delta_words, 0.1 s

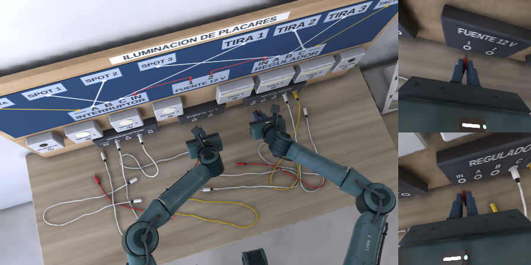R 213 1203 404, -19 70 68, 96 0 27, 10. L 3 1204 340, -20 70 68, 96 0 28, 10. Base. Camera 1269, 0 96 27, 100 0 0

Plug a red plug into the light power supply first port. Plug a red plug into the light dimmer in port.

R right 0 close 10 L left 1 close 10 B500500500
